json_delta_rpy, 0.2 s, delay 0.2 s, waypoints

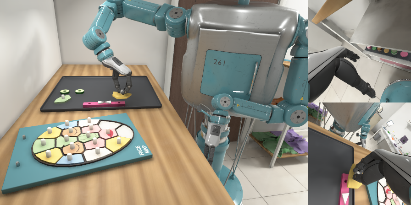R 281 -399 875, 0 0 -100, 1 100 0, 4, tips 15 35 124, 24 54 126, 6 55 125. L 267 -21 654, -14 0 -99, -99 0 14, 96, tips 15 12 123, 21 -106 124, 4 -106 125. Base. Camera 975 -53 1181, -87 -26 -42, -31 95 6

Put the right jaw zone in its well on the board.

{"right": {"position": {"x": 98.2, "y": 21.5, "z": 0.0}, "rotation": {"roll": 0.0, "pitch": -0.6, "yaw": -0.5}, "grip": 0.00, "thumb": {"thumb_x": 0.9, "thumb_y": 6.0, "thumb_z": -1.6}, "index": {"index_x": -1.2, "index_y": -3.0, "index_z": -1.8}, "middle": {"middle_x": -0.4, "middle_y": -1.7, "middle_z": -1.4}}, "left": {"position": {"x": 0.0, "y": -0.1, "z": 0.5}}, "base": {"forward": 0.2, "left": 0.1, "turn_left": 0.0}}
